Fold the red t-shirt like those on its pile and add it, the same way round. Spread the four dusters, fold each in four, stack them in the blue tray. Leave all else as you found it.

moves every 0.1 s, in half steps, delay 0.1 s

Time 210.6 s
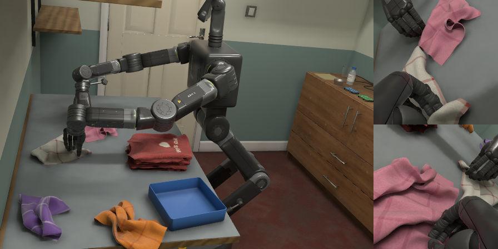C524 R410696661500600499530499405000t516546620i519559624m504560625r488556621l472558610e449642740 L419695592499600501530501405019t515469625i521437626m504433625r487443622l472442609e497643583

Ri500481492 Lt500494500i500505499r500506500l500505500
R502506504m501488495r500499500 L505506496t500494500i500503499r500506499l500505500
R504506505503500499500 Lt500494499r500506499l500505500
Lt500493499
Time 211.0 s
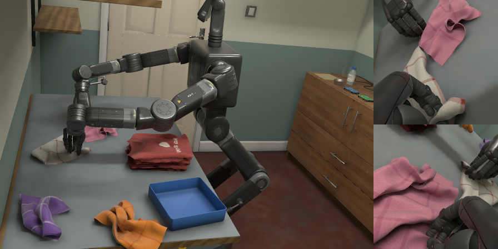C524 R409696660500600499530499405000t517546620i523558624m504560625r488554621l472556610e449642740 L419695592500600501530501405013t515464625i521438626m504433625r487449622l472448609e497643583

Ri497480492m500487495 Lt500493499
R504508505 Lt500494500
Rt503525486r500499500 Lt500495500
Rt504526485i499480491l500499500 Lt500495500
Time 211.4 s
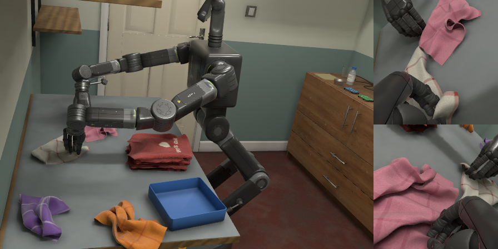C524 R410696660500600500530500405000t516546620i521558625m503559625r488554621l472556610e449641740 L419695592500600501530501405008t515458625i522437626m504434625r487451622l472451609e497643583

Lt500493497i499508498m500501500r501492499l500493500
R501508505i499479491m502487494r500499500 Lt502478489i499516494m500506498l500490500
Lt505464480i498525490m501511496r501496500l500493500
R502506504t503527485 Lt506463478i498526489m501512496
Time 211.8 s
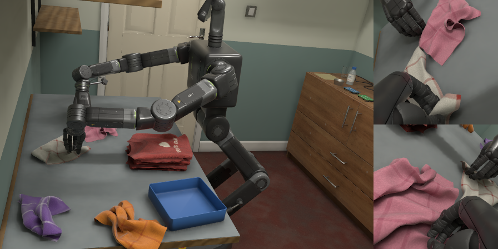C524 R409696660500600499530500405000t518546620i524558625m504559625r488553621l472555610e449641740 L419696592500600501530501405000t515452623i521439626m504435624r487444621l472444609e497643583

Rl500499500 L505506496t506464479
R501508505i493481492
Rr500499500
Rt502527484i494480491m500487494
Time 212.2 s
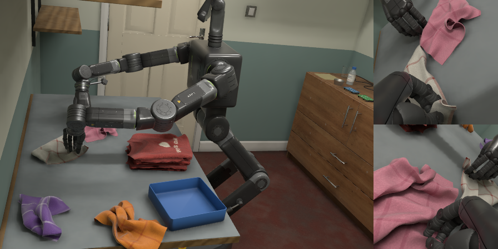C524 R410696660500600500530500405000t518546621i526557625m505558625r488552621l472554610e449641740 L419696591499600501530501405000t515450623i525439626m505435625r488444622l472443609e497643583

hold
hold
R501506505i500479490
hold
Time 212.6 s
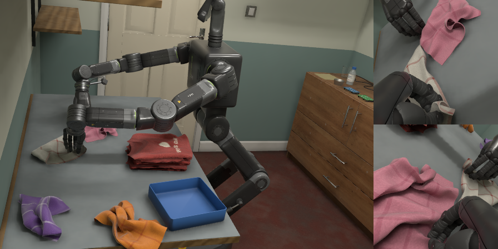C524 R410696660500600500531500405000t515547620i519558625m504558625r488551621l472554610e449641740 L419696591499600501530501405000t515450623i525439626m505435625r488444622l472443609e498643583

R501508505
hold
hold
hold
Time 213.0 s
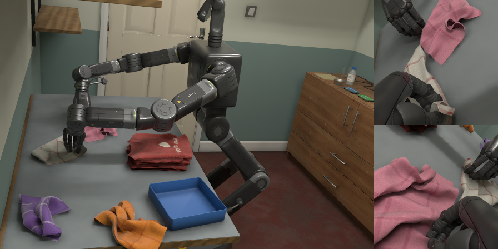C524 R409696660500600500531500405000t516547620i521558625m505558625r488551621l472554610e449641740 L419696591499600501530501405000t515449623i525439626m505435625r488444622l472443609e498643583

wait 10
R502504504 L505504499
R502500504 L506500497
R502496504501502498500 L508496495
R501492505 L509492493498498499500
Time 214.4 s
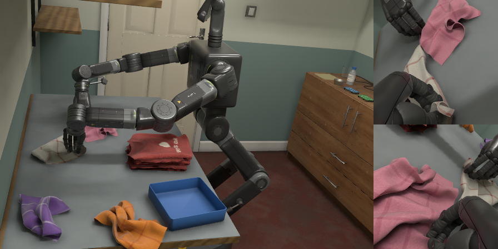C524 R409695660500600500530500405000t516547620i521558625m505558625r488551621l472554610e449641740 L419695591500600500530500405000t515449623i525440626m505435625r488444622l472443609e498643582

R501490505502504501500 L509490493498498499500
R500490504 L509488493498498499500
R500490504500504500500 L508490491498498499500
R497492505 L508492491498496499500
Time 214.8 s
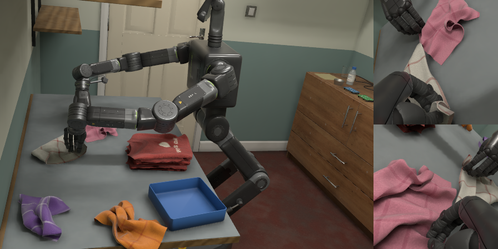C524 R409694661500600500528500404000t516547621i521558625m505559626r488551621l472554610e449641741 L420694590501600500531500405000t515449623i526440626m505435625r488444622l472443609e499643581

R496494507500504500500 L509494489
R497494510 L509494489500496500500r500501499
R496494511 L510496487500494500500
R495496513500504500500 L508496486
